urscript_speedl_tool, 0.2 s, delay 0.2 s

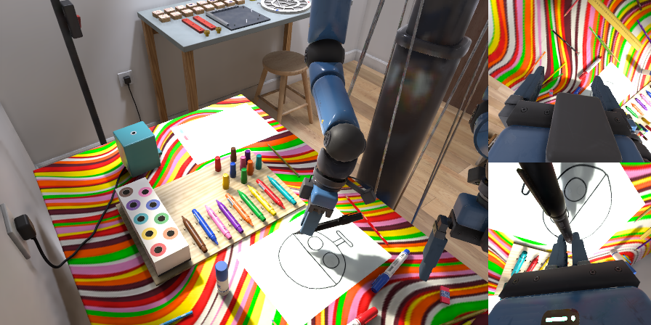R 147 648 498, -22 96 -17, -18 -21 -96, 14. L 314 462 256, -15 94 -31, -91 0 42, 94. Base. Camera 711, 0 67 74, 100 0 0

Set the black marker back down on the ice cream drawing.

speedl(in_tool([0.022, 0.012, 0.004, 0.03, -0.54, -0.48]), a=5) # right
rq_move(234) # right
speedl(in_tool([0.000, 0.000, 0.000, 0.00, 0.00, 0.00]), a=5) # left
rq_move(0) # left
set_base([0.000, 0.000, 0.00])
